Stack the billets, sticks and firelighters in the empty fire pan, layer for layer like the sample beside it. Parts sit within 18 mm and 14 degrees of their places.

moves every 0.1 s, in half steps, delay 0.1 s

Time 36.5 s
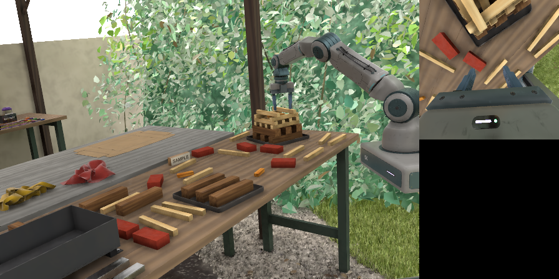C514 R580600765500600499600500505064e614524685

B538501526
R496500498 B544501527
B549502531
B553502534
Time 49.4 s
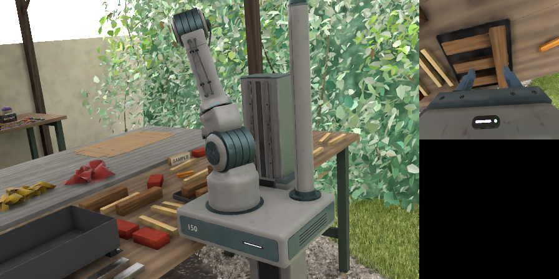C514 R496615633500600500580500559065e485495573

R431488477500538500500
R431492477500538500500
R429496479498536501500
R429496479498536501500
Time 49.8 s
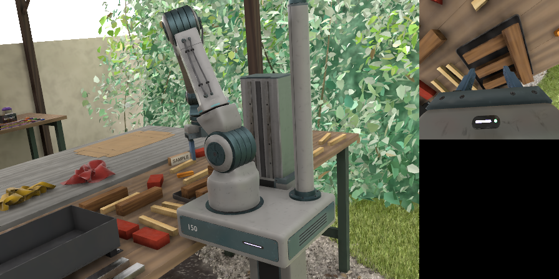C514 R481613629500600500594500535065e479494565

R429498479500538500500
R428500477500538500500
R428502477500538500500e461508475
R431502477500538500500e461508475
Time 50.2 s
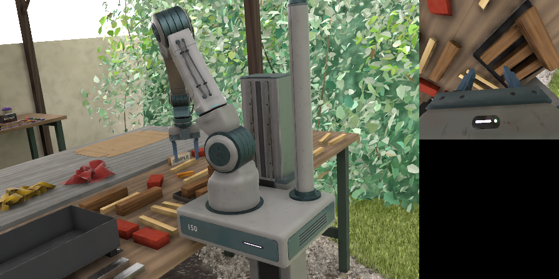C514 R466612624500600499600500509065e472494560

R428504477500536500500e463510476
R429504479498536501500e464510478
R429504479499538503500
R431504477501538502500
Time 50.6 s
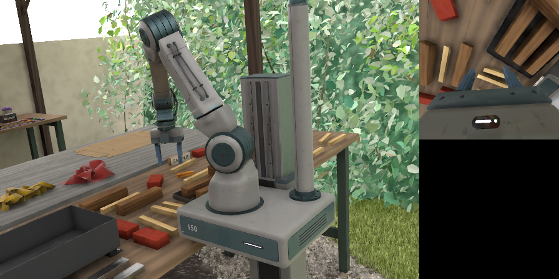C514 R452613619500600499598500482065e464496555

R430504476500536500500
R428502477500536500500
R429504479500538500500
R428504477500536500500
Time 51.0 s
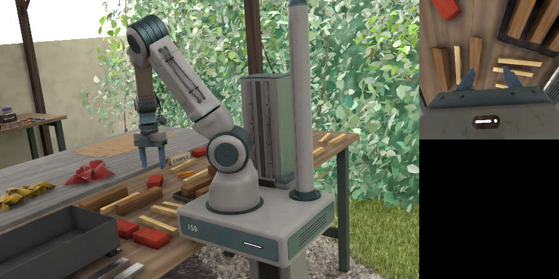C514 R437614614500600500590500456065e456499549

R430504476498530501500
R432502479500522500500
R445500485500512500500
R461502487
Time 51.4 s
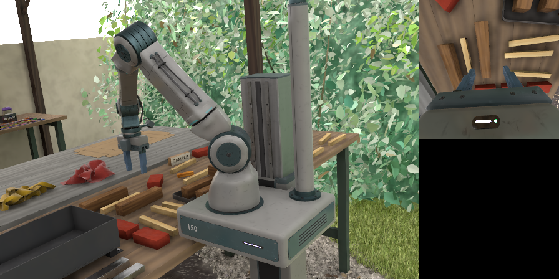C514 R422615610500600499579499439065e448503544

R480500494
R493500497
hold
hold
R506520510
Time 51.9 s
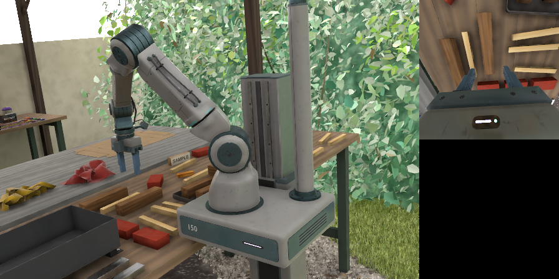C514 R418615608500600499579500438065e446505543

R512542519
R513564525500502500500
R512574523
R508580516
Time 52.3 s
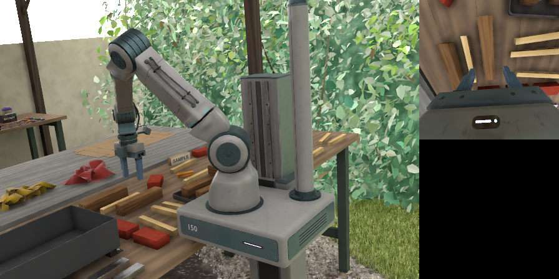C514 R420623612500600499578499438065e443508547

R504578510
R502568503501500502500
R501556502
R500540500
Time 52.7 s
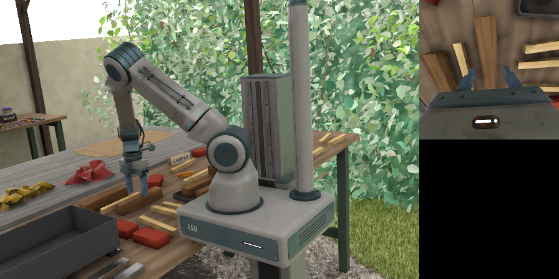C514 R422639614500600499578500438065e437517555

R500528500
R500514500
hold
hold
